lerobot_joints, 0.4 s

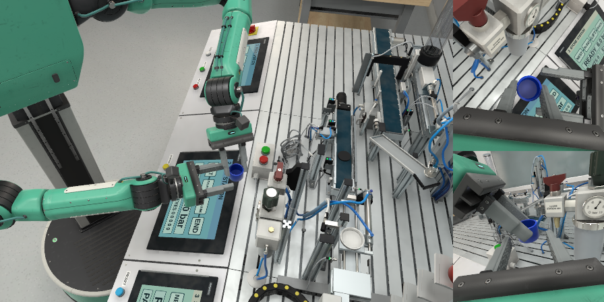R joints 22 -7 -60 78 -113 16 -51, 475 341 205, 29 95 -8, 96 -29 -1, 59. L joints -1 76 -23 128 45 -51 -145, 479 372 220, 54 -16 -83, -28 -96 0, 38. Torso joints 807. Camera 944 34 1017, -52 35 -78, 56 83 0
{"right_j1.pos": 22.2, "right_j2.pos": -7.3, "right_j3.pos": -60.3, "right_j4.pos": 78.5, "right_j5.pos": -112.9, "right_j6.pos": 15.8, "right_j7.pos": -50.9, "right_grip.pos": 54, "left_j1.pos": -1.4, "left_j2.pos": 76.4, "left_j3.pos": -22.8, "left_j4.pos": 128.2, "left_j5.pos": 45.0, "left_j6.pos": -50.5, "left_j7.pos": -145.2, "left_grip.pos": 34, "t1.pos": 806.7}

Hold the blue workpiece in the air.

{"right_j1.pos": 27.3, "right_j2.pos": -8.3, "right_j3.pos": -65.7, "right_j4.pos": 74.0, "right_j5.pos": -112.4, "right_j6.pos": 11.2, "right_j7.pos": -45.7, "right_grip.pos": 50, "left_j1.pos": -1.5, "left_j2.pos": 76.5, "left_j3.pos": -22.8, "left_j4.pos": 128.1, "left_j5.pos": 45.1, "left_j6.pos": -50.3, "left_j7.pos": -145.3, "left_grip.pos": 25, "t1.pos": 807.4}
